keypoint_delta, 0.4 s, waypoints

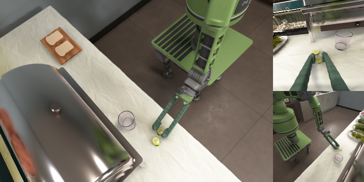R -4 900 233, -58 53 -62, -73 0 68, 34. Camera 927, -12 89 44, 99 14 0

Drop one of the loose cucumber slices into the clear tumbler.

R499477500499501504505501497
